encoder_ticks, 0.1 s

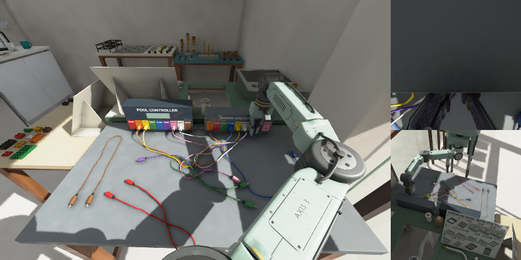R joints 57 98 -85 63 95 -96 7, 817 -273 51, 4 0 -100, -1 -100 0, 13. Torso joints 594. Base. Camera 240 2 515, 78 2 -63, 2 -100 0
2693,3161,1077,2759,3127,959,2128,13,594,0,0,2048

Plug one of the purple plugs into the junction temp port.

2682,3159,1077,2740,3120,969,2121,0,594,0,0,2048
